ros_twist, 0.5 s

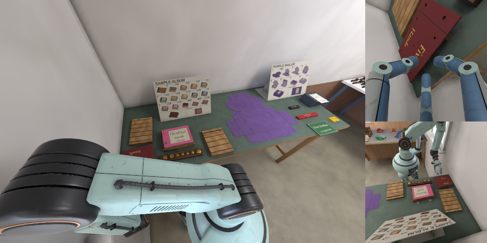R 342 181 58, 78 -33 -54, -50 21 -84, 30, tips 0 -23 147, 20 11 146, -20 12 146. Base. Head -43 50. Camera 26 156 731, 47 -45 -76, -69 -73 0

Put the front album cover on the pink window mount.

twist: {linear: {x: 0.007, y: -0.006, z: 0.014}, angular: {x: 0.32, y: -0.04, z: -0.21}}
gripper: {position: 0.069}
thumb: {thumb_x: 0.000, thumb_y: -0.047, thumb_z: 0.000}
index: {index_x: 0.041, index_y: 0.023, index_z: 0.000}
middle: {middle_x: -0.041, middle_y: 0.024, middle_z: -0.001}
cmd_vel: {linear: {x: 0.000, y: 0.000}, angular: {z: 0.000}}
head: {pan: 0.00, tilt: 0.00}
